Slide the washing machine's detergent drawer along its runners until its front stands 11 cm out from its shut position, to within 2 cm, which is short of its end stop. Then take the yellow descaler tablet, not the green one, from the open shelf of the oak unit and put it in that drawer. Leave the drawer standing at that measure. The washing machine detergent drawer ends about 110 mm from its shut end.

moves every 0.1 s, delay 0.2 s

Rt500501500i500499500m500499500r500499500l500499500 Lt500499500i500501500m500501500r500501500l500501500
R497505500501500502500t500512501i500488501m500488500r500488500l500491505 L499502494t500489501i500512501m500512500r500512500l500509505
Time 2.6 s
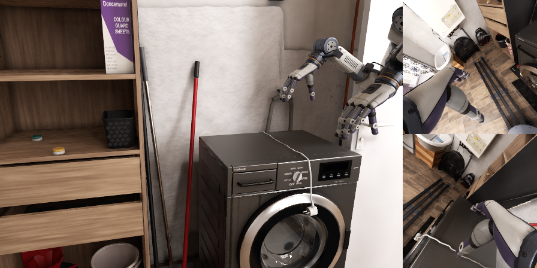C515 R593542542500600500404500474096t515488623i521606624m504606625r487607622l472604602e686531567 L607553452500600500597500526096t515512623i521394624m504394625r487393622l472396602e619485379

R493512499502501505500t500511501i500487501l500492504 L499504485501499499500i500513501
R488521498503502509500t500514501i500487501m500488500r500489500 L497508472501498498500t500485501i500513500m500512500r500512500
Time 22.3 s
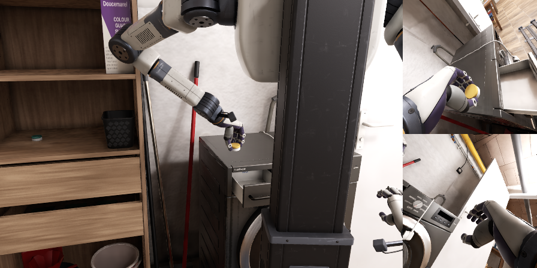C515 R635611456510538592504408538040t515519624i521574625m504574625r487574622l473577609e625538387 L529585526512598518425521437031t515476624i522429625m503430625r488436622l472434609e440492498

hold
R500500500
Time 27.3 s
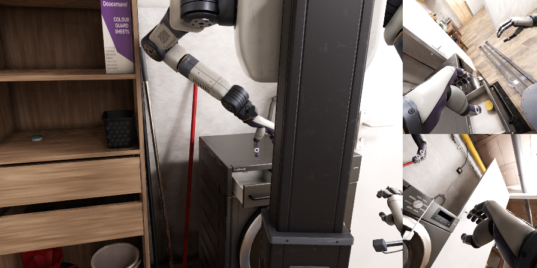C515 R635611456511538592504408538040t515519624i521574625m504574625r487574622l473577609e625538387 L556581497510599502404510474070t515496625i521411626m504411625r488410622l473409609e462491514

hold
hold
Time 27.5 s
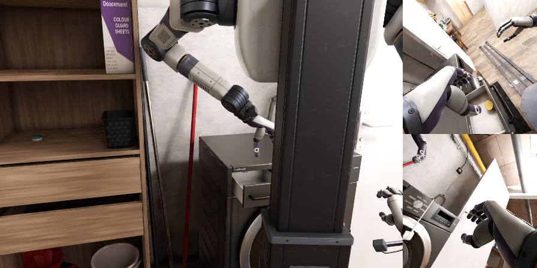C515 R635611456511538592504408538040t515519624i521574625m504574625r487574622l473577609e625538387 L556581497510599502404510474070t515496625i521411626m504411625r488410622l473409608e462491514

hold
hold
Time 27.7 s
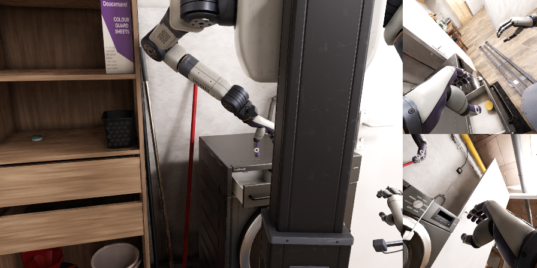C515 R635611456511538592504408538040t515519624i521574625m504574625r487574622l473577609e626538387 L556581497510599502404510474070t515496625i521411626m504411625r488410622l473409608e462491514

done
